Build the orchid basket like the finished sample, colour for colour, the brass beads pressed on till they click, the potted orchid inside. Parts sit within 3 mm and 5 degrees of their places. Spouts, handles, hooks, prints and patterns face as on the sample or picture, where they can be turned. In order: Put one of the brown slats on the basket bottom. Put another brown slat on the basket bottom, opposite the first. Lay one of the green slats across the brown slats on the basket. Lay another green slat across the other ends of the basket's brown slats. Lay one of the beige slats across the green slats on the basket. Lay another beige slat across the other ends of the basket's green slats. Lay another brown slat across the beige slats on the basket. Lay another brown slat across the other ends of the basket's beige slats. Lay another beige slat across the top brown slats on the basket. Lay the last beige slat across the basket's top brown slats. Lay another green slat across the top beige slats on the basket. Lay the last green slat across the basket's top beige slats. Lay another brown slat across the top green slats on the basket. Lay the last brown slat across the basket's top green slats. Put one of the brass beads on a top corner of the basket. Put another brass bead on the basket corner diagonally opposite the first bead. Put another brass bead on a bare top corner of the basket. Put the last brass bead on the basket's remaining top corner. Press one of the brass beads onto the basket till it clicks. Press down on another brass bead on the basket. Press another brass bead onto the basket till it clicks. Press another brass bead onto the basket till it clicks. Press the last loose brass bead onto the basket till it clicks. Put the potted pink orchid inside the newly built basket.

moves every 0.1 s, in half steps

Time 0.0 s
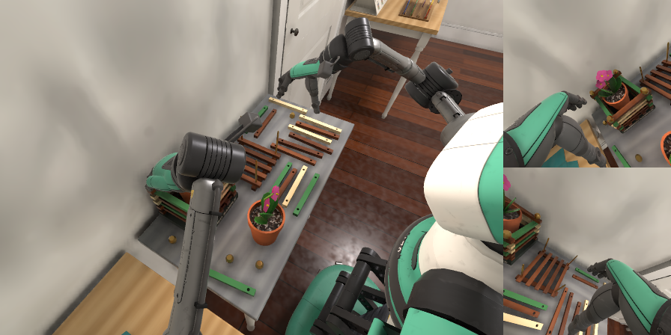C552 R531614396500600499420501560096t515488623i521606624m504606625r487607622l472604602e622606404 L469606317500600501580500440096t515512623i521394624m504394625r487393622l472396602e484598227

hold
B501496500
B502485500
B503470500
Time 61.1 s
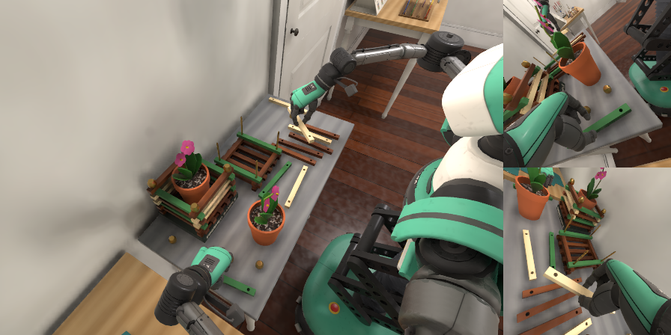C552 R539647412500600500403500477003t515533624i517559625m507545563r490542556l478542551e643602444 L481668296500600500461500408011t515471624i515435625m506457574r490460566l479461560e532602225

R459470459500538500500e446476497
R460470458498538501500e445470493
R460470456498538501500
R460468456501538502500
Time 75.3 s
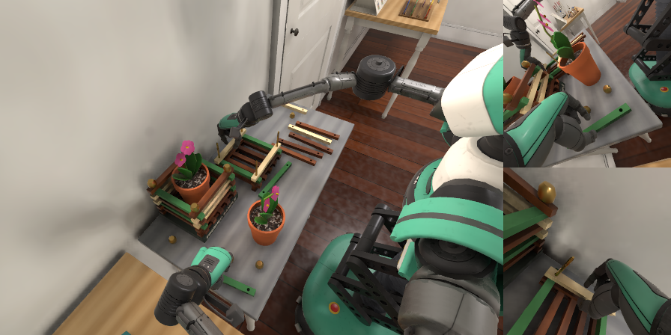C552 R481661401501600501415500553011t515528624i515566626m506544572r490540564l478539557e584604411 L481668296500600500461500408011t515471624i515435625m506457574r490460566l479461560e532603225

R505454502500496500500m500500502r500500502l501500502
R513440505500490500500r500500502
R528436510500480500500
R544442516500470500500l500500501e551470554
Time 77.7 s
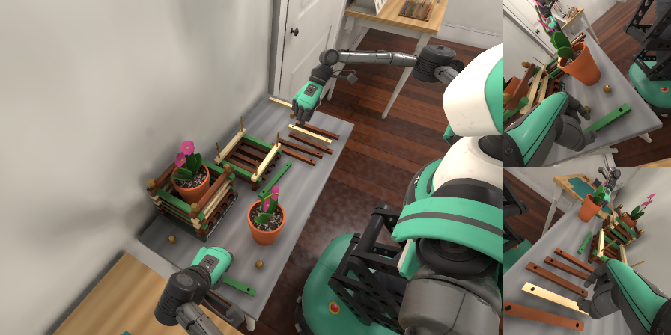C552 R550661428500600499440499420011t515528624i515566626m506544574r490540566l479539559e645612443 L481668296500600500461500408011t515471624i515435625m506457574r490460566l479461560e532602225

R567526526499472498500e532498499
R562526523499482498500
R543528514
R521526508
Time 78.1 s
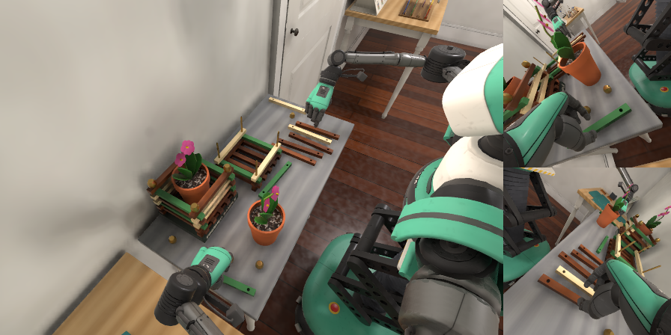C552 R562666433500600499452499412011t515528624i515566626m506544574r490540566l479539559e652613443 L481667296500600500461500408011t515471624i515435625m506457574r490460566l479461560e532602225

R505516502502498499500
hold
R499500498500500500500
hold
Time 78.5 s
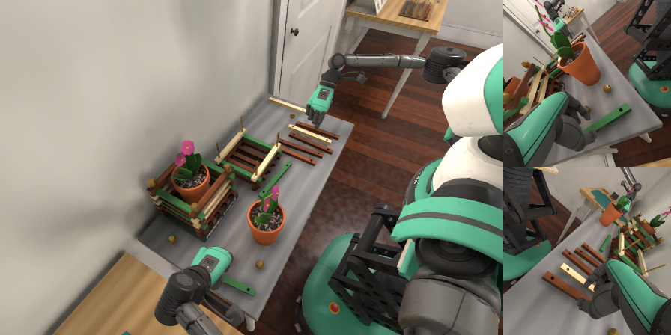C552 R563668433501600499453500412011t515528624i515566626m506544574r490540566l479539559e653613443 L480668296500600500461500408011t515471624i515435625m506457574r490460566l479461560e532602225

R500502500
R500514500
R500528500
R500532500
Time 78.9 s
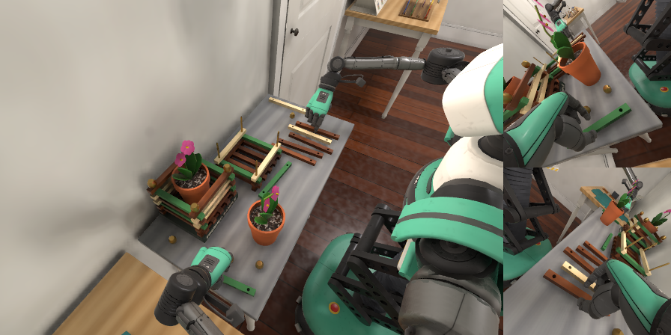C552 R563672433501600499452500412011t515528624i515566626m506544574r490540566l479539559e652614443 L481668296500600500461500408011t515471624i515435625m506457574r490460566l479461560e532602225

R500528500
R502516499
hold
hold
hold
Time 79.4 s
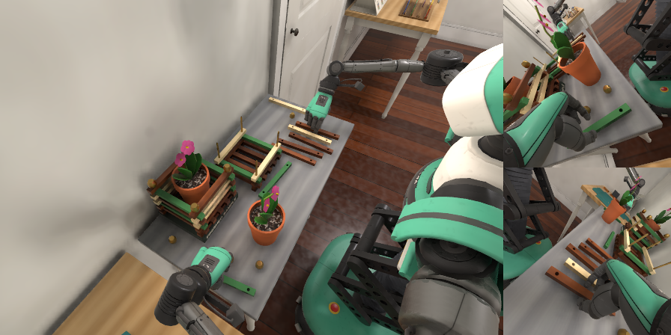C552 R563675433501600499452500412011t515528624i515566626m506544574r490540566l479539559e652615442 L481668296500600500461500408011t515471624i515435625m506457574r490460566l479461560e532602225

R500500500t500505500i501493500
hold
Rt500505500i501492499
Ri501494499
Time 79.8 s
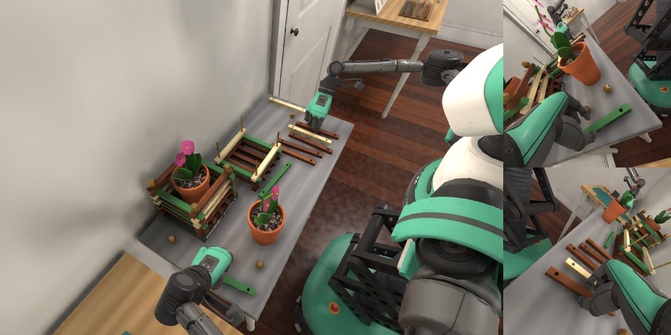C552 R563675433501600499452500412005t515532625i516560626m506544574r490540566l479539559e652615442 L481668296500600500461500408011t515471624i515435625m506457574r490460566l479461560e532602225

Rt500507498i501491497r500500499
Rt501514495i502485495m500500497r500500497l500500498
Rt502520492i503481492l501500497
Rt502519493m500500497r500500497
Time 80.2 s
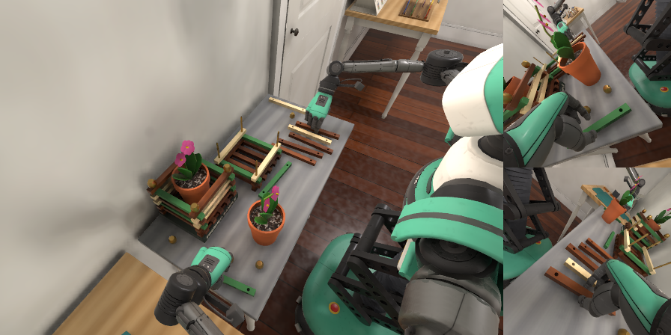C552 R563675433501600499452500412003t515533624i516558626m506544571r490540563l479539557e652615442 L481668296500600500461500408011t515471624i515435625m506457574r490460566l479461560e532602225

Rt502519494m500500497r500500497l501501498
Rm500500497l501500498
R500492500m500500497r500500497l500500498
R500482500
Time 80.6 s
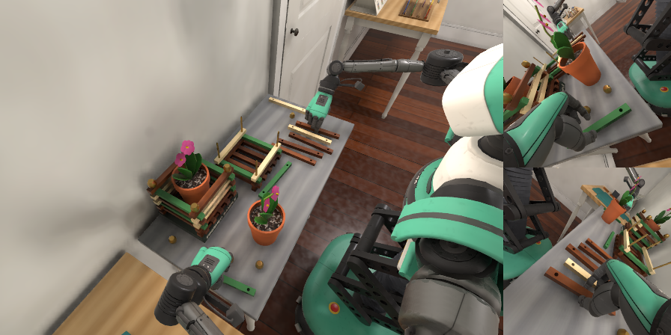C552 R563675433501600499452500412003t515533624i516558625m506544568r490540561l479540555e652615442 L481668296500600500461500408011t515471624i515435625m506457574r490460566l479461560e532602225

R497464499m500500497r500501497l500500498
R494444496
R484428487m500500497r500501498l500501498e491476504
R468416477
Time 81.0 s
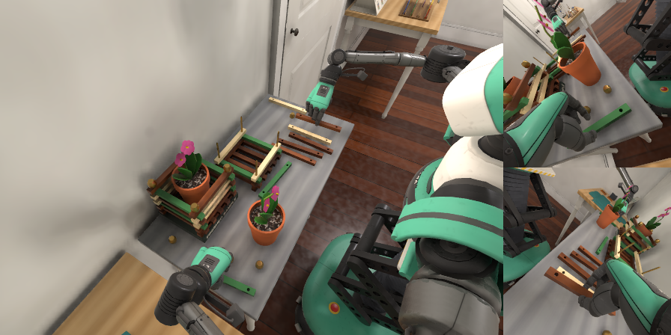C552 R561664432500600499452499412003t515533624i516558625m506544566r490541558l479540553e652612443 L481668296500600500461500408011t515471624i515435625m506457574r490460566l479461560e532602225

R452418464m500500497r500501498l500501498
R437426455500502500500
R428438448
R422448444498504501500t502519493m500501499r499502499l500501500e425482497
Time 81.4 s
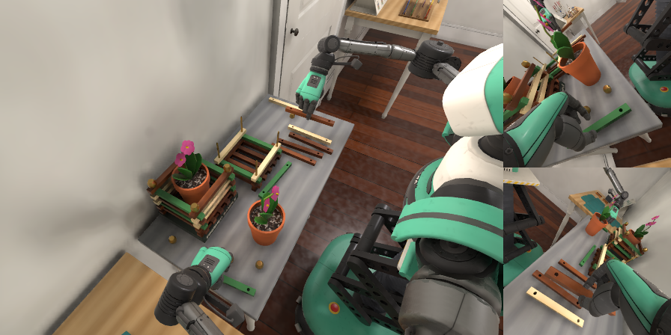C552 R547647421501600499452500413003t515533624i516558625m507544563r490542556l478541551e640609443 L481668296500600500461500408011t515471624i515435625m506457574r490460566l479461560e532602225

R420456441e421480493
R418460441e418482487
R418464440501502502500e416484482
R415470438e417484474
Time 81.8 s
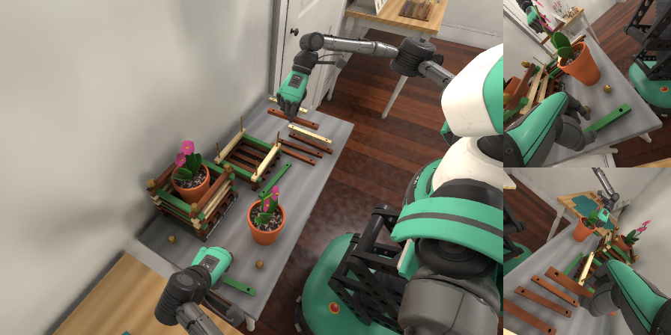C552 R530639408501600499450499413003t515533624i516558626m507545562r490543556l478542551e623605440 L481668296500600500461500408011t515471624i515435625m506457574r490460566l479461560e532603225

R415476438500502500500e414484467
R414482437500502500500e415486460
R414490437501502502500e415490454
R412496437499502503500e418490446
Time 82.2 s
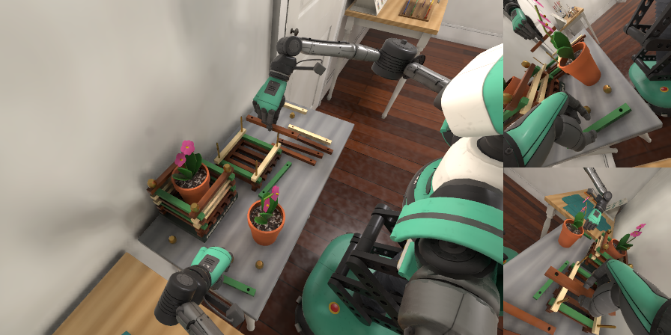C552 R512636395501600499449500414003t515533624i516558626m507545562r490543556l478542551e605602431 L481668296500600500461500408011t515471624i515435625m506457574r490460566l479461560e532603225

R412500437499504503500
R412502437
R418504441
R429504450
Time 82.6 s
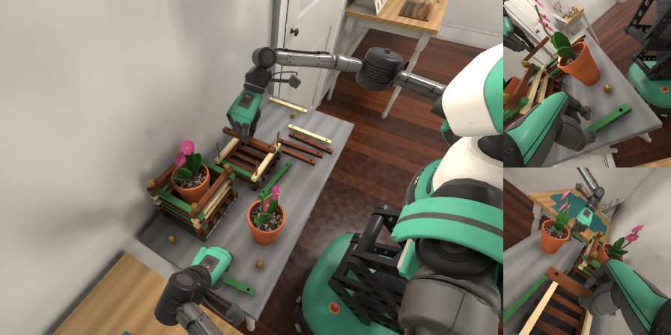C552 R495637381501600498448499415003t515533624i516558626m507545562r490543556l478542551e588601416 L481668296500600500461500408011t515471624i515435625m506457574r490460566l479461560e532602225

R447504462
R464502476e468488451
R479500487e482486468
R489500496e491490484
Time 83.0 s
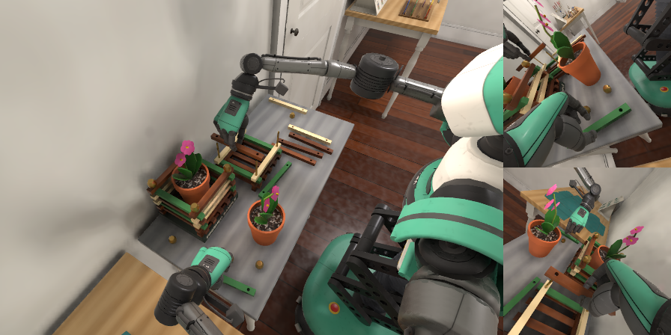C552 R488637376501600498448499415003t515533624i516558626m507545562r490543556l478542551e580599404 L480667296500600500461500408011t515471624i515435625m506457574r490460566l479461560e532603225

R497500497
hold
hold
hold
hold
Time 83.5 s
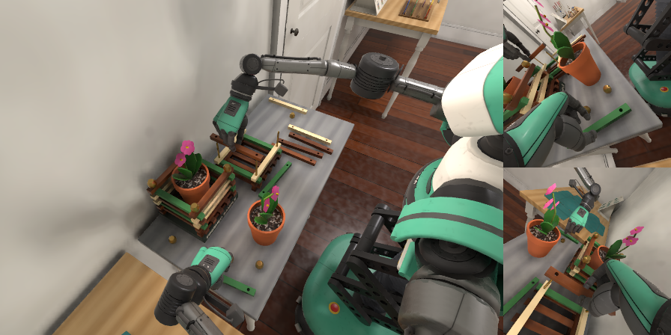C552 R488637376500600498448499415003t515533624i516558626m507545562r490543556l478542551e580598403 L481668296500600500461500408011t515471624i515435625m506457574r490460566l479461560e532603225

R500504500
R498512501498500501500
R500516500
R500516500
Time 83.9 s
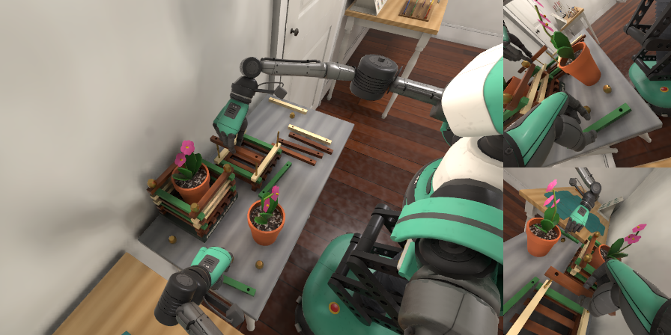C552 R487640376500600498448498415003t515533624i516558626m507545562r490543556l478542551e580599404 L480668296500600500461500408011t515471624i515435625m506457574r490460566l479461560e532603225

R500516500
R500520500
R502532499
R502546499
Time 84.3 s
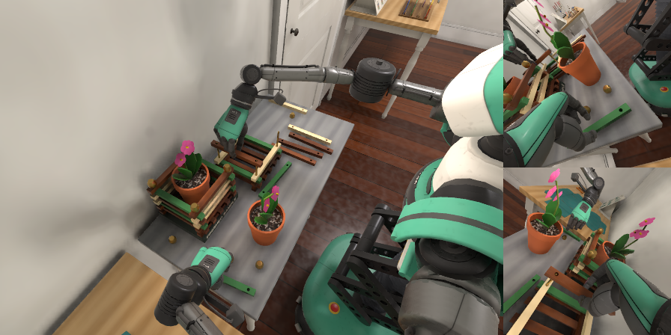C552 R488646376500600498448498415003t515533624i516558626m507545562r490543556l478542551e580602404 L481668296500600500461500408011t515471624i515435625m506457574r490460566l479461560e532602225

R500556500
R500560500
R500548500
R500532500
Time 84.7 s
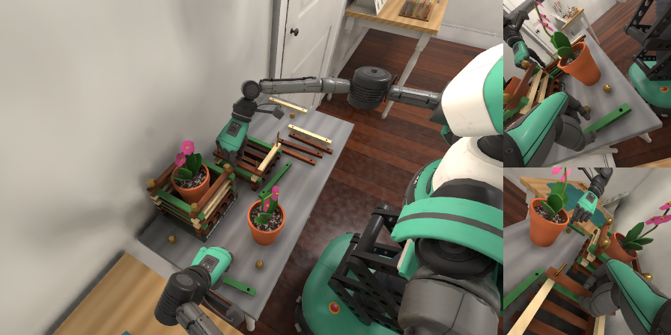C552 R487657376500600498448498415003t515533624i516558626m507545562r490543556l478542551e581608404 L481668296500600500461500408011t515471624i515435625m506457574r490460566l479461560e532603225

R500514500501498502500
R502504499
R502500499500500500500
hold
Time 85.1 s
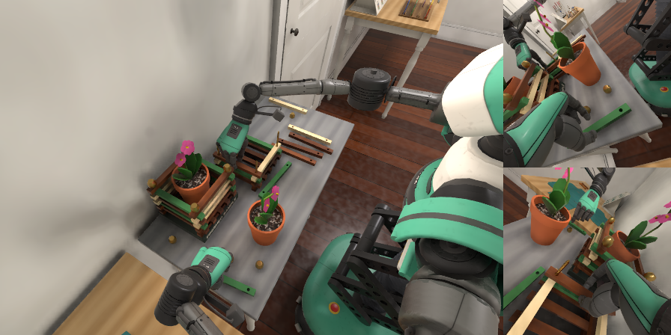C552 R488658376499600498448498415003t515533624i516558626m507545562r490543556l478542551e581609405 L481668296500600500461500408011t515471624i515435625m506457574r490460566l479461560e532602225

Rt502514495i502486495
Rt501505499i501495499
Rt500499500i500501500
Rt500499500i500501500
Rt500498500i500502500
Rt500498500i499502500
Rt500496500i499504500
Rt500497500i499504500m500500501r500499501l500500501
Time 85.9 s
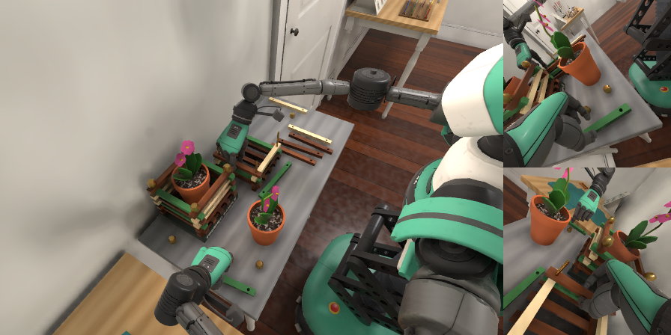C552 R488658376500600498448498415009t515529624i515562626m507545562r490543556l478542551e581609405 L481668296500600500461500408011t515471624i515435625m506457574r490460566l479461560e532603225

Rt500499500m500499505r500498504l501498503
Rm500497506r500499503l501497504
Rm500500505r500499506l500499504
Rm500500503l500500503
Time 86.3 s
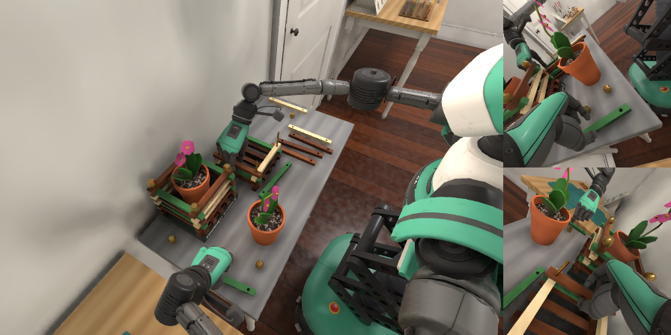C552 R488658376500600498448498415011t515528624i515565626m507543568r490541560l478540555e581609404 L481668296500600500461500408011t515471624i515435625m506457574r490460566l479461560e532603225

R500498500m500500502r500500502l500500503
R503488501m500500502r500500502e502488504
R505476502m500500502r500500502l501500502e505482511
R522464510m500500502e519480535
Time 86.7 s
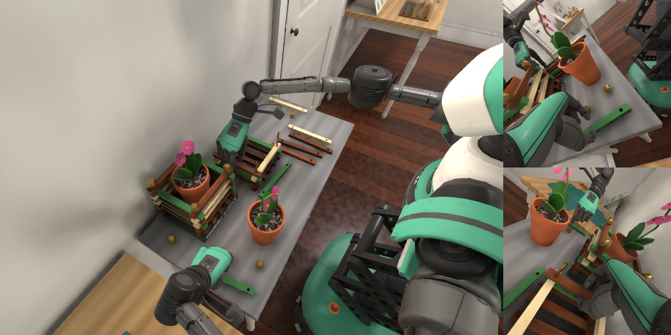C552 R488656376499600498448498415011t515528624i515565626m507543570r490541563l478540558e581607405 L480668296500600500461500408011t515471624i515435625m506457574r490460566l479461560e532602225

R541458519m499500502r500500502l501500501
R560446529m499500502
R573444534m500500502r500499501l500499501
R581446537m500500502r500499501
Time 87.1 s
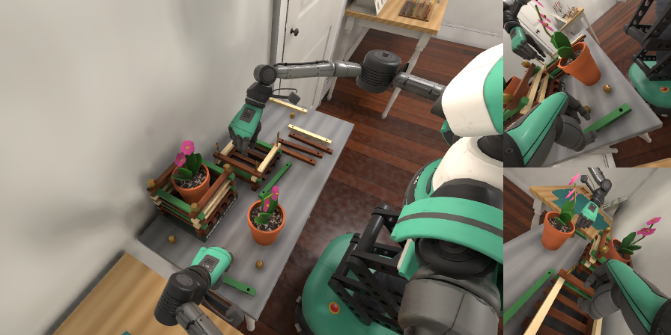C552 R497647381499600498448498415011t515528624i515565626m506543572r490541565l479540559e591603420 L480668296500600500461500408011t515471624i515435625m506457574r490460566l479461560e532602225

R586452539499498498500m500500502e576476565
R589462540501498497500
R592474543
R592492543
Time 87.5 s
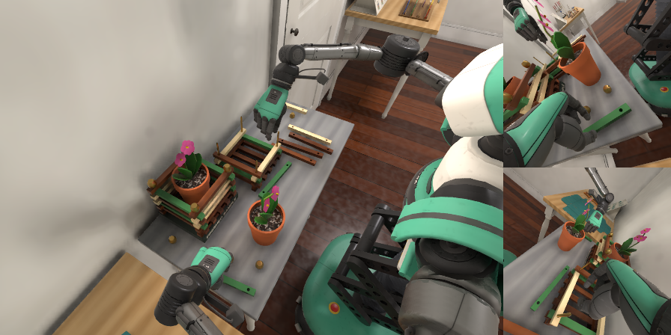C552 R517638391499600499449499414011t515528624i515565626m506543574r490540566l478539560e608600433 L481668296500600500461500408011t515471624i515435625m506457574r490460566l479461560e532602225

R591510544
R581534537e579514532
R568556532501498497500e569518523
R549578523e549528514
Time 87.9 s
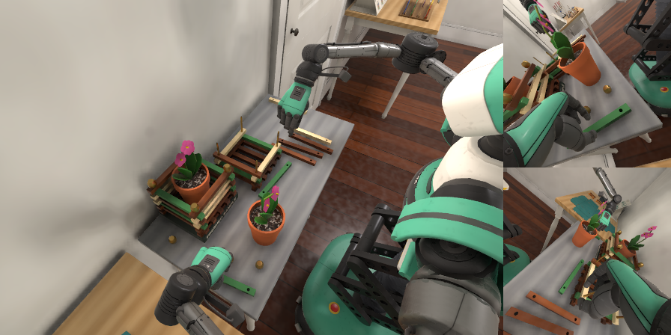C552 R532642398499600499449499414011t515528624i515565626m506543574r490540566l478539560e625603441 L481668296500600500461500408011t515471624i515435625m506457574r490460566l479461560e532603225

R532592514e531536506
R517594508e516534502
R506586504
R503564501
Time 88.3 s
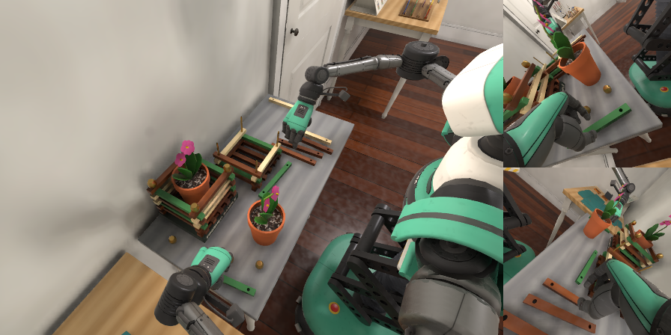C552 R538660401500600499449499414011t515528624i515565626m506543574r490540566l478539560e629610442 L481668296500600500461500408011t515471624i515435625m506457574r490460566l479461560e532603225

R500540500
R500518500
hold
hold
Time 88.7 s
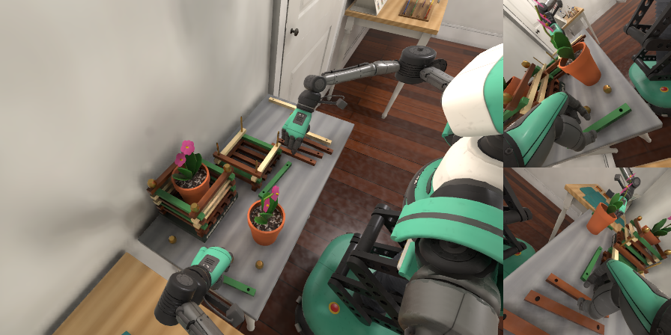C552 R538668401500600499449499414011t515528624i515565626m506543574r490540566l478539560e629612441 L481668296500600500461500408011t515471624i515435625m506457574r490460566l479461560e532602225

R500500500
R500502500
R500516500
R500528500
R502532499
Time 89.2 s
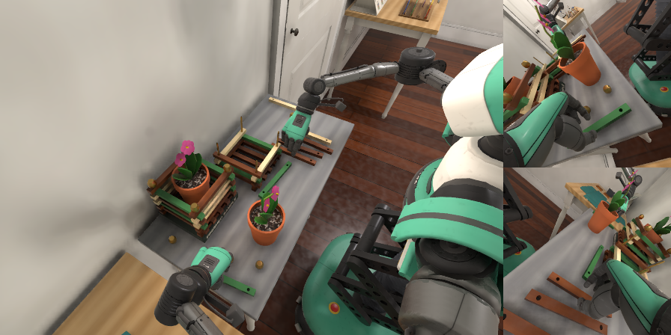C552 R538671401500600499449500414011t515528624i515565626m506543574r490540566l478539560e629614441 L481668296500600500461500408011t515471624i515435625m506457574r490460566l479461560e532602225

R500528500
hold
R500504500
hold
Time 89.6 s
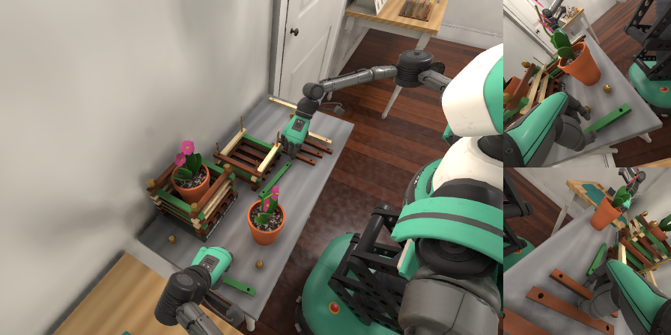C552 R538675401500600499449500414011t515528624i515565626m506543574r490540566l478539560e629615441 L481668296500600500461500408011t515471624i515435625m506457574r490460566l479461560e532602225

hold
Rt500505500i501493499
hold
Ri501493500
Rt500499500i500499500
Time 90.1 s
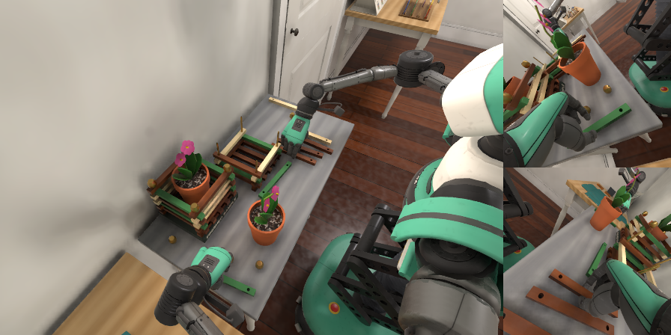C552 R538675401500600499449499414005t515531625i516560626m506543574r490540566l478539560e629615441 L481668296500600500461500408011t515471624i515435625m506457574r490460566l479461560e532602225

Rt501507498i501494498m500500499r500500499l501500499
Rt501514496i502487495m500500497r500500497l501500497
Rt502519493i503483493
Rt502518494m500500497r500500497
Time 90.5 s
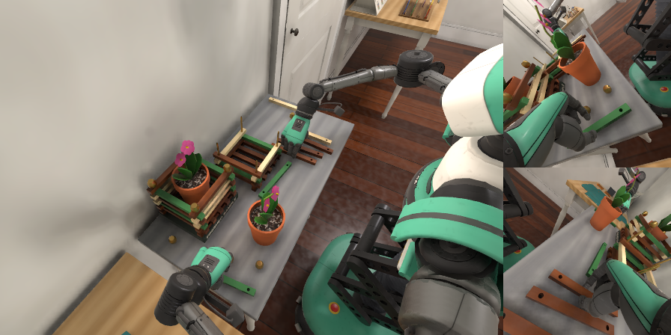C552 R538675401500600499449499414003t515533624i516559625m506543572r490540563l479539557e629615441 L481668296500600500461500408011t515471624i515435625m506457574r490460566l479461560e532602225

Rt502518494i503483493m500500497r500500497l501501497
Rm500500497
R500494500m500500497r500500497
R500482500m500500497r500501497l500500498
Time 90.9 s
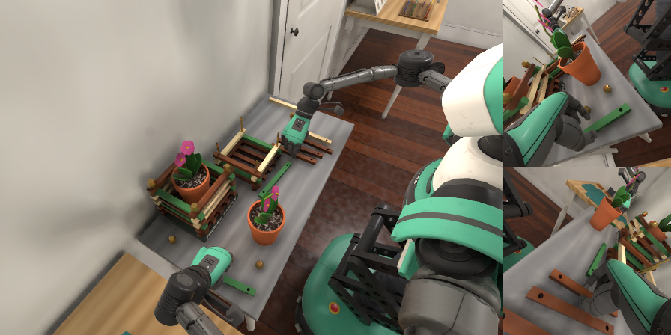C552 R538674401500600499449499414003t515533624i516558625m506544568r490540560l479540554e629615441 L481668296500600500461500408011t515471624i515435625m506457574r490460566l479461560e532602225

R500464500e499480503
R499448498m500500497r500501497l500500498
R496430500
R490414502m500500497r500501498l500501499
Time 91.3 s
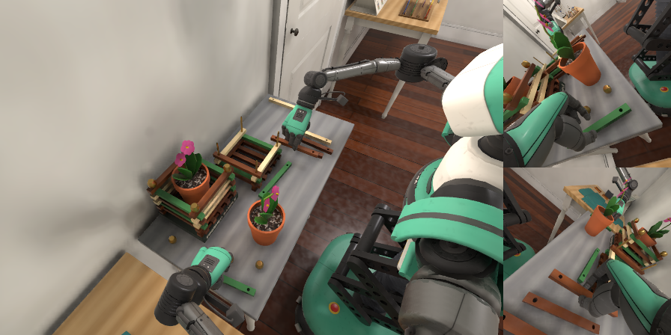C552 R538662401500600499449499414003t515533624i516558625m506544565r490541557l479540552e629611441 L481668296500600500461500408011t515471624i515435625m506457574r490460566l479461560e532602225

R482408503
R471408504499502498500e472462495
R459414505m500501499r499501499l500501499e461462491
R447420508500502500500e450466484
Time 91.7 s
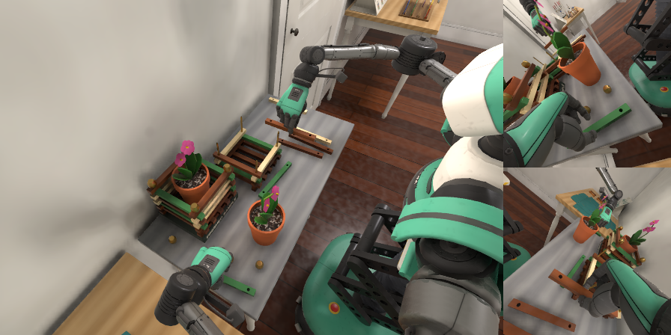C552 R531644402501600499448499414003t515533624i516558625m507544563r490542556l478541551e623604440 L481668296500600500461500408011t515471624i515435625m506457574r490460566l479461560e532602225

R435436510e440474478
R427454512e433478470
R427478512498502501500
R430496510
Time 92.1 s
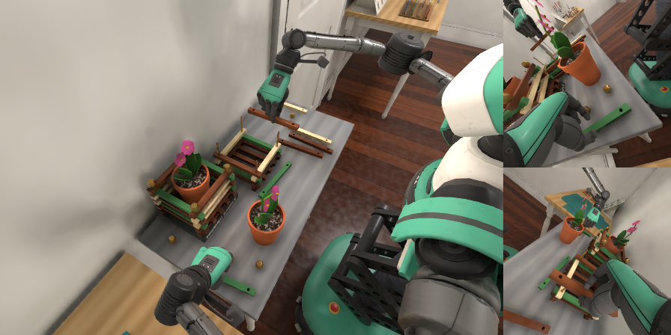C552 R517635404500600498448499415003t515533624i516558625m507545563r489542556l478541551e609599434 L481668296500600500461500408011t515471624i515435625m506457574r490460566l479461560e532602225

R443508509
R459510507
R476506506
R488502503
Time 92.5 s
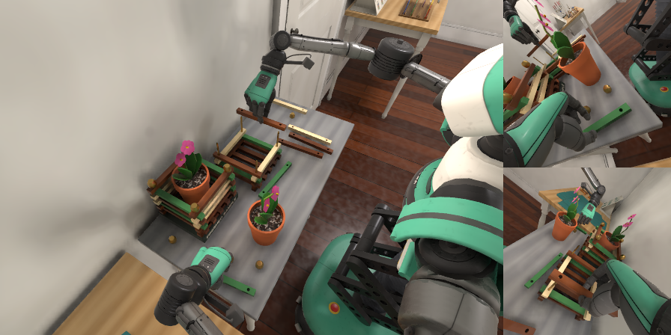C552 R508637405500600498447498415003t515533624i516558625m507545563r489542556l478541551e600600428 L480668296500600500461500408011t515471624i515435625m506457574r490460566l479461560e532603225

R496500502
hold
hold
R499504498501500502500
R499510498503500503500
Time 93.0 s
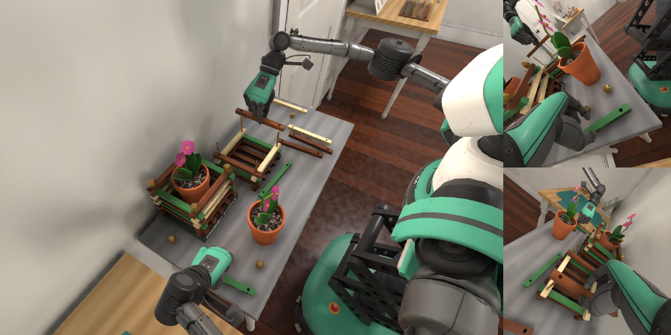C552 R507638405499600499447498415003t515533624i516558625m507545563r489542556l478541551e600600428 L481668296500600500461500408011t515471624i515435625m506457574r490460566l479461560e532602225

R499514498
R500516500
R500518500
R502522499
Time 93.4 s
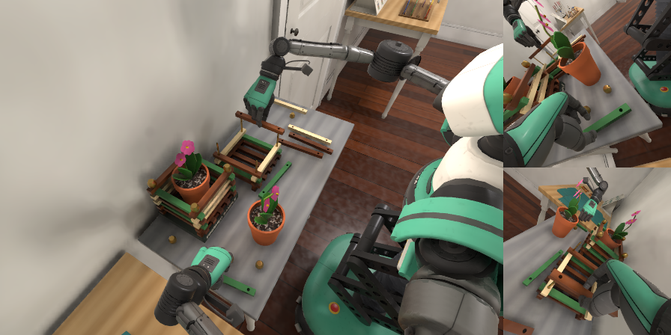C552 R507641405499600500447499415003t515533624i516558625m507545563r489542556l478541551e600602428 L481668296500600500461500408011t515471624i515435625m506457574r490460566l479461560e532603225

R502532499
R500546500e503516501
R500558500e503520501
R500560500e503524501
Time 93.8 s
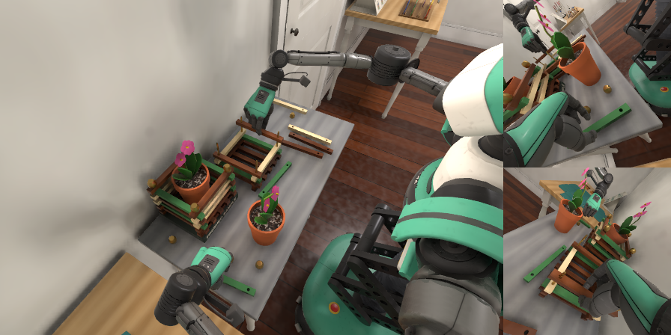C552 R507650405499600500447499415003t515533624i516558625m507545563r489542556l478541551e601605429 L481667296500600500461500408011t515471624i515435625m506457574r490460566l479461560e532602225

R502550499e500524500
R500530500e500514500
R500514500
hold
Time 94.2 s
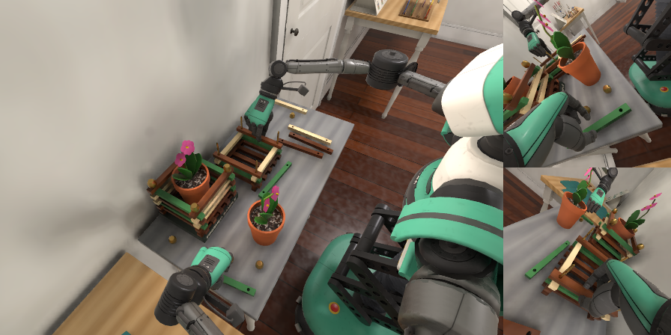C552 R507658405499600500447499415003t515533624i516558625m507545563r489542556l478541551e601609429 L481668296500600500461500408011t515471624i515435625m506457574r490460566l479461560e532603225

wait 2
Rt502514496i502487496r500501500
Rt501505499i501496499
Rt500499500i500501500r500499500
Rt500499500r500499500
Rt500498500i500501500
Rt500498500i499502500
Rt500497500i499503500
hold
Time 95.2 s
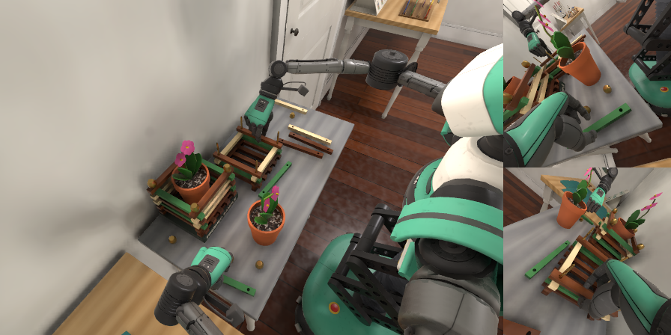C552 R507658405499600500447499415008t515530624i515561625m507545563r490542556l478541551e601609429 L481668296500600500461500408011t515471624i515435625m506457574r490460566l479461560e532603225

Rt500499500i500503500m500499505r500500503l500500503
Rm500499504r500499503l500499503
Rm500499508r500499507l501498506
Ri500501500l501499504
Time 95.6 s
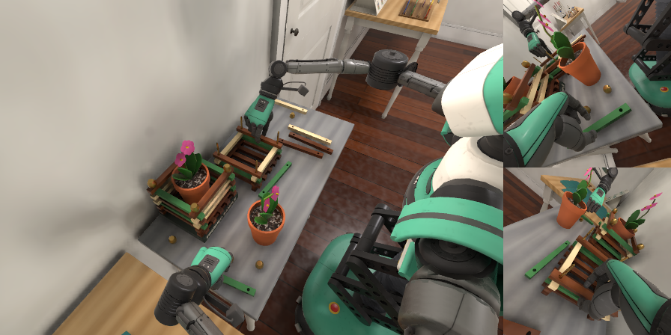C552 R507658405499600500447499415011t515528624i515565625m507543568r490541560l478540554e601609429 L481668296500600500461500408011t515471624i515435625m506457574r490460566l479461560e532603225

R502496499m500501504l500500503
R502486499m500500502r500500502l500500502
R503476503m500500502r500500502
R517468508r500500502
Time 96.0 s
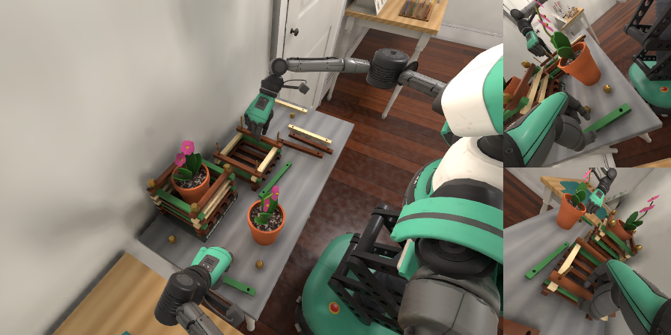C552 R507656405499600500447499415011t515528624i515566625m507543572r490541564l478540558e601608429 L481668296500600500461500408011t515471624i515435625m506457574r490460566l479461560e532603225

R534470514m499500502l501500501
R559484525
R578500534499498498500m500500501e576500539
R588516538e584504538
